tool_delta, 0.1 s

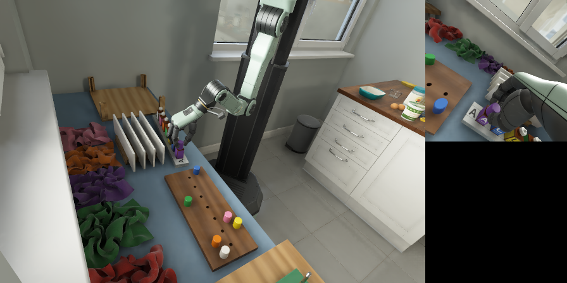R -30 612 805, -5 100 -3, -90 -6 -42, 17, tips 20 38 149, 31 75 150, 8 73 149, -14 51 68. Base. Camera 709, 10 58 81, 99 -17 0

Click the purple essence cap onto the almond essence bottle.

R499499501501500500501t500500500i500500500m500500500r500500500 B500500500
